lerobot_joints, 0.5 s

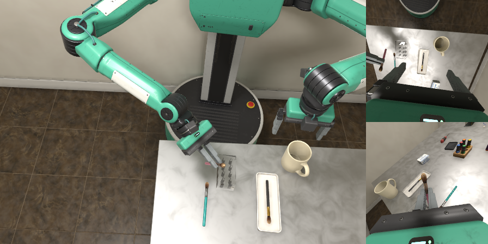R joints 88 36 -100 100 -116 23 34, 684 0 161, 49 70 -52, 77 -63 -13, 8. L joints 106 39 -91 91 -77 98 -127, 622 206 289, 0 0 -100, 0 100 0, 110. Torso joints 614. Camera 1158 -54 1092, -54 -6 -84, -14 99 2
{"right_j1.pos": 88.1, "right_j2.pos": 35.8, "right_j3.pos": -99.7, "right_j4.pos": 100.3, "right_j5.pos": -115.9, "right_j6.pos": 22.8, "right_j7.pos": 34.3, "right_grip.pos": 7, "left_j1.pos": 105.9, "left_j2.pos": 38.9, "left_j3.pos": -91.4, "left_j4.pos": 91.2, "left_j5.pos": -77.5, "left_j6.pos": 98.3, "left_j7.pos": -127.0, "left_grip.pos": 100, "t1.pos": 613.9}

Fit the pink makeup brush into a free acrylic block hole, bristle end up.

{"right_j1.pos": 62.2, "right_j2.pos": 39.2, "right_j3.pos": -80.0, "right_j4.pos": 104.0, "right_j5.pos": -142.9, "right_j6.pos": 1.0, "right_j7.pos": 31.9, "right_grip.pos": 0, "left_j1.pos": 105.9, "left_j2.pos": 38.9, "left_j3.pos": -91.4, "left_j4.pos": 91.1, "left_j5.pos": -77.5, "left_j6.pos": 98.2, "left_j7.pos": -127.0, "left_grip.pos": 100, "t1.pos": 614.0}
